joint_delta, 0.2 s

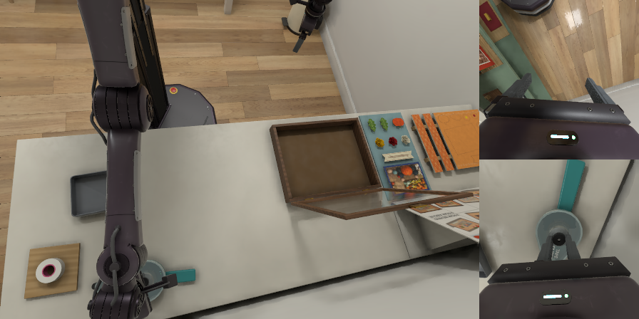R joints 16 31 63 48 7 -82 64, 277 -725 57, 0 0 -100, 66 -75 0, 25. L joints 6 1 10 84 -5 -90 -4, 480 286 48, 0 0 -100, 0 100 0, 110. Torso joints 871. Base. Camera 365 -578 777, 6 35 -94, 94 31 17

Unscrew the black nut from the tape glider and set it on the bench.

R482510503490379507355475 L501500499500500500501500 B500500500
